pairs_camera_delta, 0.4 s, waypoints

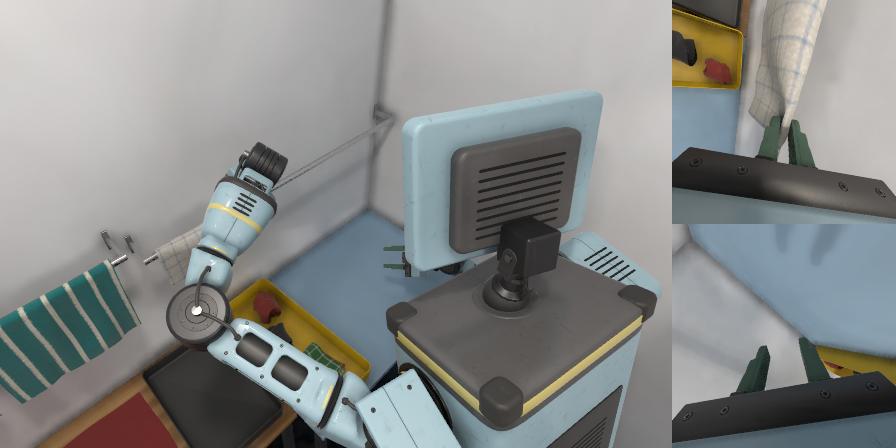R 160 102 1279, -75 5 66, -1 100 -8, 40. L -226 -46 989, -42 32 85, -60 -80 1, 13. Base. Camera 1099, 2 -72 -70

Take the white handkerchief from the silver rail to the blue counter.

R: position x=+0 y=+0 z=+1 rotation rx=+0.6 ry=+0.1 rz=-0.7 | L: position x=+2 y=-1 z=-3 rotation rx=-0.3 ry=-0.2 rz=+0.0 grip=-3 | base forward=+0 left=+0 turn_left=+0.0
